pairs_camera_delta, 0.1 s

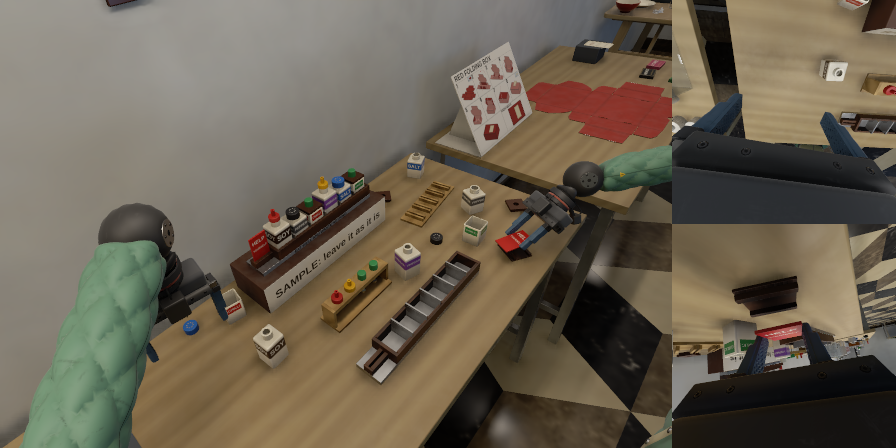R 472 37 1066, -65 71 27, 32 59 -74, 47. L -241 176 668, 9 76 64, 79 -44 42, 110. Camera 807, -9 -76 -64

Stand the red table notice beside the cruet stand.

R: position x=-34 y=+2 z=-38 rotation rx=+2.3 ry=-3.7 rz=-12.2 grip=-8 | L: position x=-1 y=+1 z=+1 rotation rx=+0.0 ry=+0.0 rz=-0.1
